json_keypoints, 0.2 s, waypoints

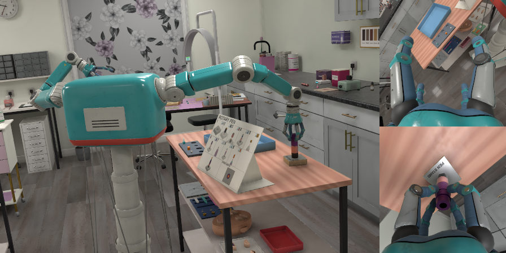R 201 -797 123, 1 -1 -100, 38 -93 1, 27, tips 0 -20 122, 20 0 122, 0 21 123, -20 0 122. L 389 222 434, 9 -76 -64, -96 -23 14, 126, tips 0 73 123, 73 0 123, 0 -73 123, -73 0 123. Base. Camera -1762 -783 658, 95 24 -22, 22 -97 -9
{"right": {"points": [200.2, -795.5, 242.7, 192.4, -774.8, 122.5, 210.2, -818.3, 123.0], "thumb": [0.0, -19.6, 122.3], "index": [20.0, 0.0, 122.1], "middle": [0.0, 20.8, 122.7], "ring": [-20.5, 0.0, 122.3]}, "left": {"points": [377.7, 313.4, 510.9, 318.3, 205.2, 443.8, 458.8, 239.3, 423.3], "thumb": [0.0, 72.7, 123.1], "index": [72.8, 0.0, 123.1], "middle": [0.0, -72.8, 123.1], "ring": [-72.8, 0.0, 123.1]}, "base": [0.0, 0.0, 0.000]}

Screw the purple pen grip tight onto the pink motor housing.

{"right": {"points": [200.4, -795.1, 242.3, 196.6, -784.0, 122.2, 206.3, -808.1, 122.5], "thumb": [0.0, 9.0, 102.7], "index": [-17.7, 0.0, 92.5], "middle": [0.0, -18.2, 91.6], "ring": [18.2, 0.0, 92.3]}, "base": [-0.1, 0.0, 0.000]}
